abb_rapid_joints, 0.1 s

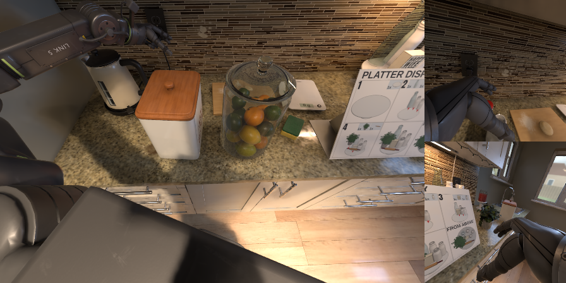R joints 110 100 -108 99 59 -41 68, 496 -585 205, 51 17 -84, 63 -74 23, 74, tips 12 -4 105, 20 82 105, 5 83 105, -8 34 55, -18 32 50. L joints 111 77 -106 99 -95 35 -105, 600 353 268, 39 -65 -65, -86 -51 0, 80, tips 12 7 104, 20 -86 105, 5 -85 106, -8 -34 55, -18 -32 50. Torso joints 780. Base. Head 20 55. Camera 119 24 529, 53 19 -82, 34 -94 0
T_ROB_R: MoveAbsJ [110.4,100.5,-107.6,99.2,59.2,-40.5,68.2], vmax, fine, tool0;
T_ROB_R: g_MoveTo 73.9;
T_ROB_R: Set_thumb [12.3,-4.1,104.6];
T_ROB_R: Set_index [19.7,82.4,105.4];
T_ROB_R: Set_middle [5.1,82.5,105.2];
T_ROB_R: Set_ring [-8.1,34.0,55.5];
T_ROB_R: Set_little [-18.1,32.4,50.4];
T_ROB_L: MoveAbsJ [110.6,77.3,-106.3,99.0,-95.4,34.9,-105.5], vmax, fine, tool0;
T_ROB_L: g_MoveTo 79.6;
T_ROB_L: Set_thumb [12.4,6.6,104.4];
T_ROB_L: Set_index [19.9,-85.9,105.4];
T_ROB_L: Set_middle [5.2,-85.4,105.7];
T_ROB_L: Set_ring [-8.3,-33.7,55.3];
T_ROB_L: Set_little [-18.3,-32.4,49.7];
Set_torso [780.5];
Set_base [0.0,0.0,0.0];
Set_head [20.0,55.4];

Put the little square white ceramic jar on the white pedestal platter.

T_ROB_R: MoveAbsJ [110.4,100.6,-107.6,99.2,59.2,-40.5,68.1], vmax, fine, tool0;
T_ROB_R: Set_thumb [12.2,-3.9,104.6];
T_ROB_R: Set_index [19.5,82.3,105.4];
T_ROB_R: Set_middle [4.9,82.7,105.1];
T_ROB_R: Set_ring [-8.1,34.0,55.2];
T_ROB_R: Set_little [-18.0,32.9,49.8];
T_ROB_L: MoveAbsJ [107.1,68.8,-105.0,90.0,-79.5,38.5,-121.0], vmax, fine, tool0;
T_ROB_L: Set_thumb [12.4,7.1,104.8];
T_ROB_L: Set_index [19.9,-85.9,105.6];
T_ROB_L: Set_middle [5.2,-85.7,105.7];
T_ROB_L: Set_ring [-8.4,-34.0,54.7];
T_ROB_L: Set_little [-18.1,-32.4,49.6];
Set_base [0.0,0.1,0.0];
